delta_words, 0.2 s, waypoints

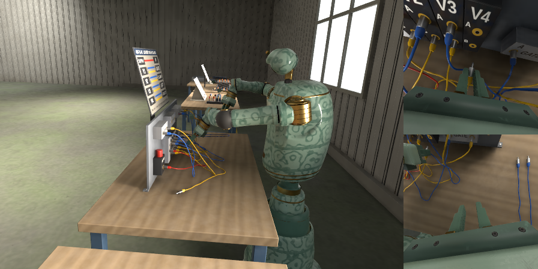R 140 363 1792, -40 91 -13, -31 0 95, 25. L -55 484 1571, -59 80 5, 8 0 100, 13. Base. Camera 1429, 1 27 96, 100 -4 0

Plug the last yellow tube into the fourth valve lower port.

R right 0 L left 14 down 8 near 1 tipaway 0 close 13 B500500500
